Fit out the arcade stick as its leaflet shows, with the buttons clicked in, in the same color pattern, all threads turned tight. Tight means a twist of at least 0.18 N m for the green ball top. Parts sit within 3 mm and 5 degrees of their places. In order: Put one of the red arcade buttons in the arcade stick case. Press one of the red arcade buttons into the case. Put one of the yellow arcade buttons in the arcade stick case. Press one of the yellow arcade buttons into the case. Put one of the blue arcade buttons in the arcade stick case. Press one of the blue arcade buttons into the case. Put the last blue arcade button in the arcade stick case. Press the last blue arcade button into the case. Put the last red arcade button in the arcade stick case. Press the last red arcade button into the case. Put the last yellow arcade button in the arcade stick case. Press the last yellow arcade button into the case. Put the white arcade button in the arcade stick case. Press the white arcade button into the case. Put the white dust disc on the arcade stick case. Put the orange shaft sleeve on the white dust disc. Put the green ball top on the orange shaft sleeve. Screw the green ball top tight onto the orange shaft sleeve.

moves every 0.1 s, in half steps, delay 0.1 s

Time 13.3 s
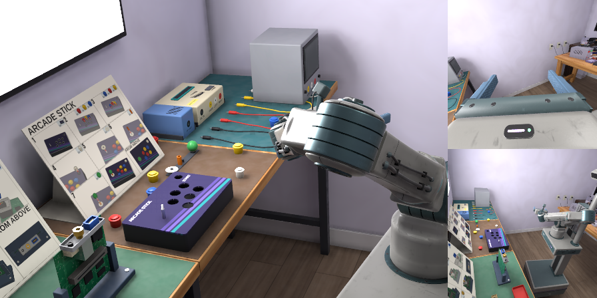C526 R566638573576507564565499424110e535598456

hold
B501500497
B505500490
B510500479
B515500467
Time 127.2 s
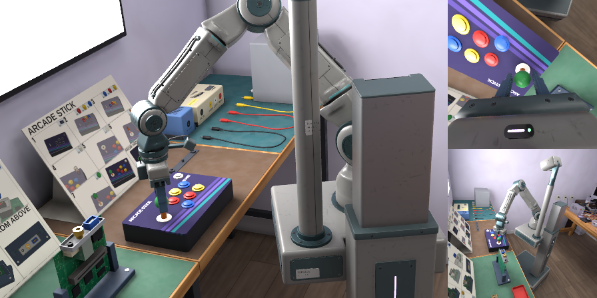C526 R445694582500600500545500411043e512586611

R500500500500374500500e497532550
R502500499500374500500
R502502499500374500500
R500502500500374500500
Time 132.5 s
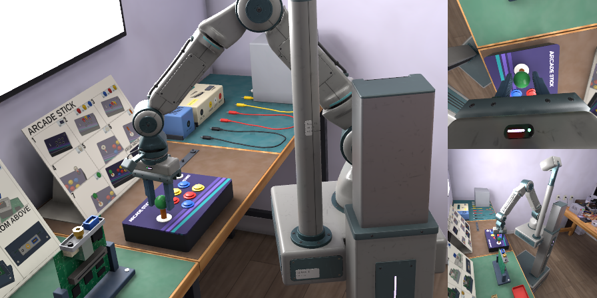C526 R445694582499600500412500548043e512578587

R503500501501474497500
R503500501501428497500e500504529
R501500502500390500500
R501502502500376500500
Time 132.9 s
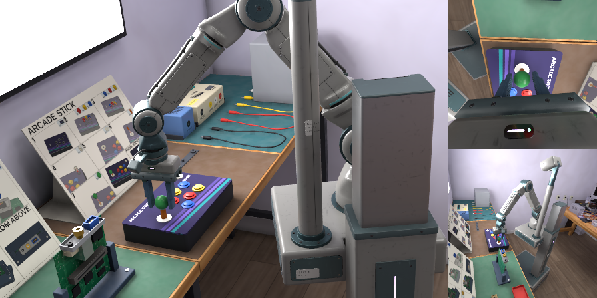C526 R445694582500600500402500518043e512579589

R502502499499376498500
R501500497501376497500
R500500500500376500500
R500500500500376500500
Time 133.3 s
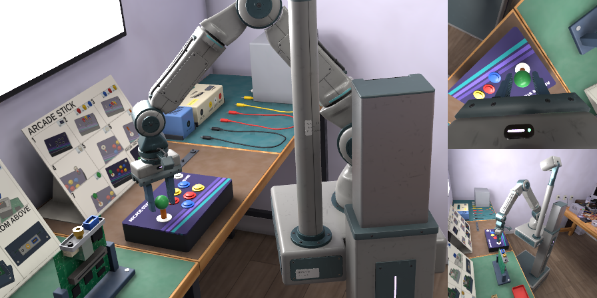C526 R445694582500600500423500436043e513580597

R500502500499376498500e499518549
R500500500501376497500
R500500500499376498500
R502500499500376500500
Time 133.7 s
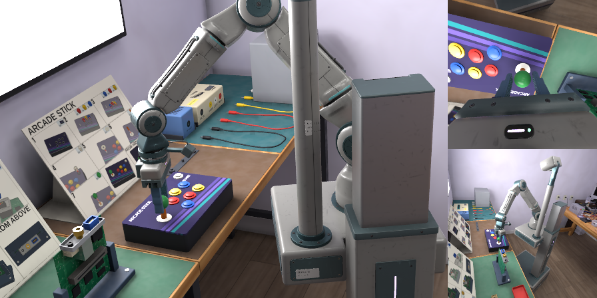C526 R445694582500600500510500401043e512585608

R500500500500376500500
R502502499499376498500e496528548
R500500500499376498500
R500502500500376500500
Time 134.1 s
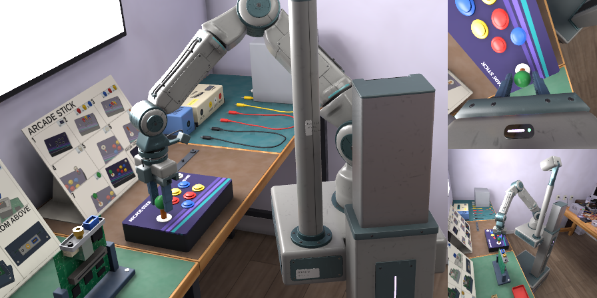C526 R445694582500600500576500435043e512588615

R502500499500376500500e497536546
R502500499500376500500
R501500502500376500500
R500502500500376500500
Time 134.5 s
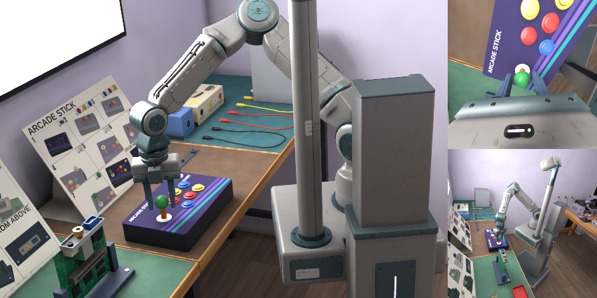C526 R445694583500600500596500527043e512597626

R501502497502376499500e492544539
R500500500501376497500
R500500500499376498500
R500500500499376498500
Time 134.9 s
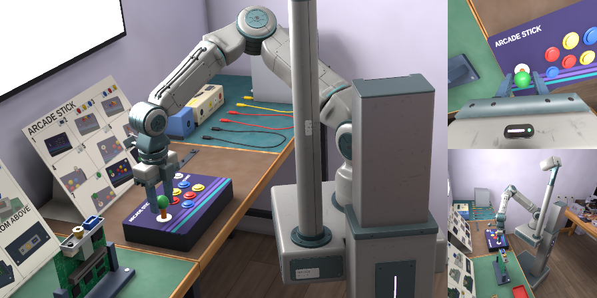C526 R445694582500600500551499586043e511603632

R502502499500402500500
R502500499500448500500
hold
hold
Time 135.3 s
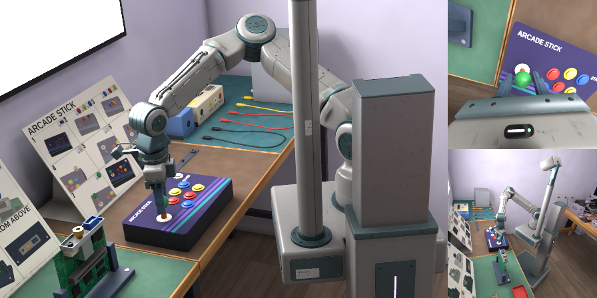C526 R445694582500600500497500600043e510609636

R500500500
R500500500500500500484
hold
hold
hold
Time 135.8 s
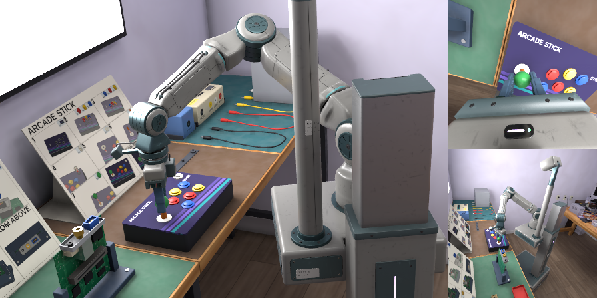C526 R445694583500600500497500600033e510609636

R500500500500508500500
R500500500500548500493e501490493
R500500500500590500504
R500500500501614502500
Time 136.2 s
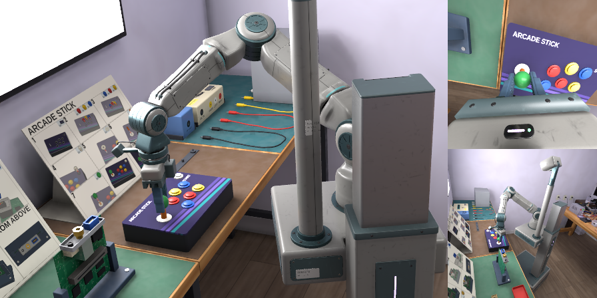C526 R445694582500600500518500598032e510608635

R500500500501620502500e506462471
R500500500501620502500
R500500500501620502500
R500500500501620502500
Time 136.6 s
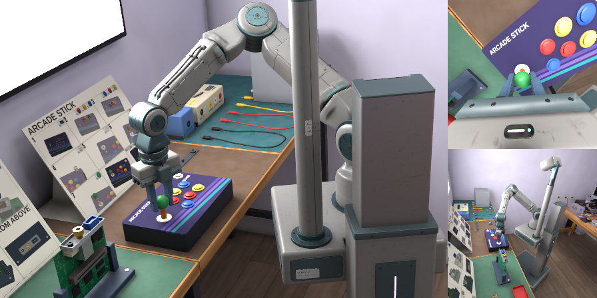C526 R445694582500600500585500553033e511601630

R500498500501620502500
R500498500501620502500e504466463
R500498500501620502500
R500498500501620502500
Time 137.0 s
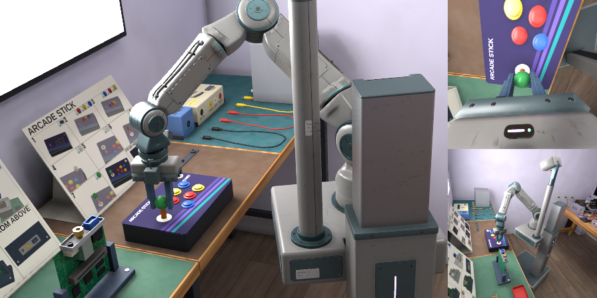C526 R445695582500600500596500471033e512593621

R500498500501620502500
R500498500501620502500
R498498501501616502500
R498498501501598502500
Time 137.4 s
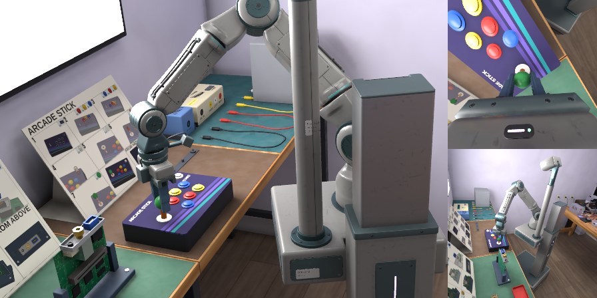C526 R445695582501600500534500406033e512586611

R498498501501576502500
R498496501501564502500
R498496501501560502500
R498496501501548502500
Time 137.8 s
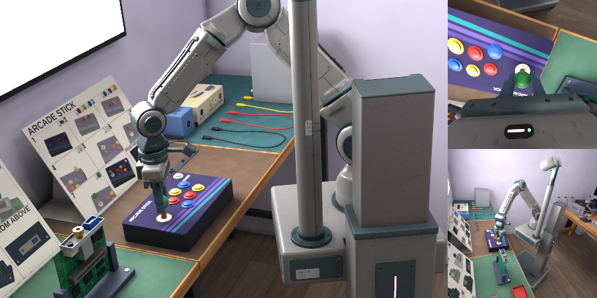C526 R445695582500600500490500400033e512584606

R500496500501532502500
R500500500500488500500
hold
hold
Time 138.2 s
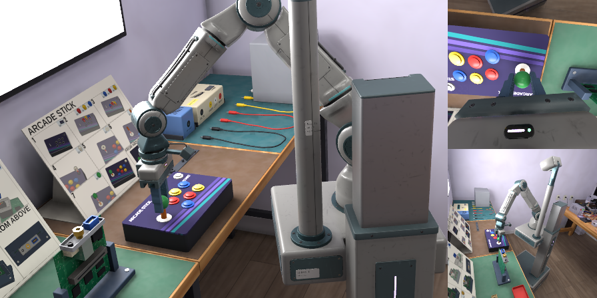C526 R445695582500600500481500402032e512583604

hold
hold
R500500500500510500500
R500500500500522500500
R500500500500532500500
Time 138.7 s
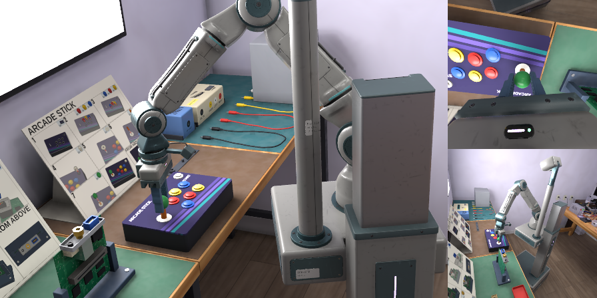C526 R445695582500600500479500402032e512583604

R500500500500532500500
R500500500500522500500
hold
hold
